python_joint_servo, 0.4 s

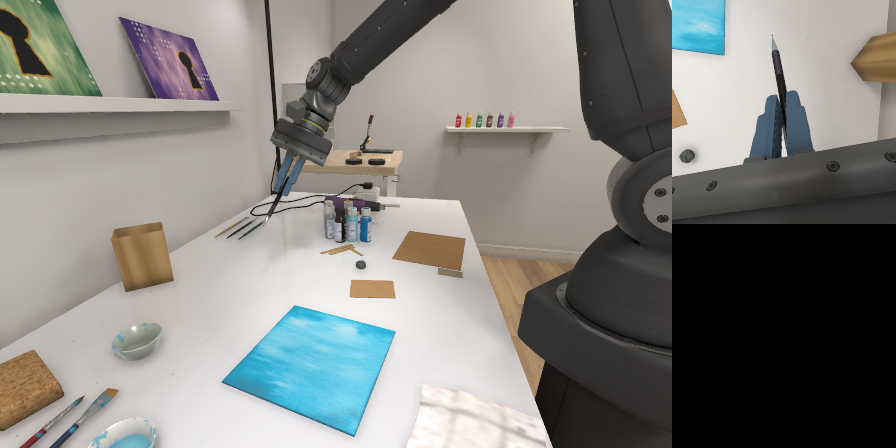R joints 66 30 91 35 52 33, 336 -469 971, 49 1 -87, 76 -50 42, 7. Camera 550 113 1116, -47 -81 -34, -86 50 -1
arm.servo_j([1.158, 0.531, 1.582, 0.614, 0.915, 0.577])
arm.gripper.move(0.007)

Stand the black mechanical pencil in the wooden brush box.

arm.servo_j([1.006, 0.615, 1.364, 0.305, 0.924, 0.709])
arm.gripper.move(0.000)
